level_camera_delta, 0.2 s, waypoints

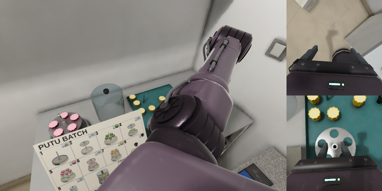R 104 704 487, -21 85 49, 92 0 40, 42. L -568 665 -122, -10 99 4, 40 0 92, 110. Base. Head -66 45. Camera 749, 0 70 71, 100 0 0

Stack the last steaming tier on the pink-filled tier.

R500513499 L500500500 B500500500
